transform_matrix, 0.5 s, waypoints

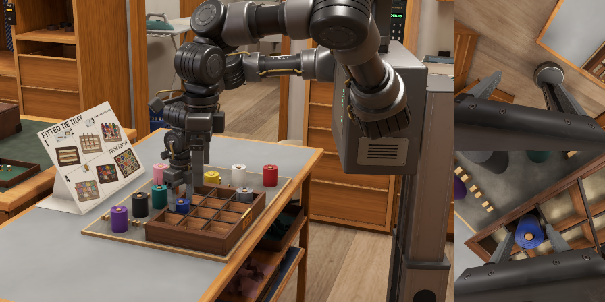R 578 -153 84, 0 0 -100, -58 -81 0, 65. L 449 473 444, 0 0 -100, 0 -100 0, 110. Base. Camera 328 1629 894, 6 -94 -34, -100 -6 0
right matrix: 0.813 -0.582 0.004 0.578 -0.582 -0.813 -0.004 -0.153 0.005 0.001 -1.000 0.084; gripper: 0.065
left matrix: 1.000 0.000 -0.001 0.449 0.000 -1.000 -0.001 0.473 -0.001 0.001 -1.000 0.444; gripper: 0.110
base: 0.000 0.000 0.000

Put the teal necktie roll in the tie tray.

right matrix: 0.813 -0.582 0.004 0.599 -0.582 -0.813 -0.004 -0.183 0.005 0.001 -1.000 0.126; gripper: 0.072
left matrix: 1.000 0.000 0.000 0.449 0.000 -1.000 0.000 0.473 0.000 0.000 -1.000 0.444
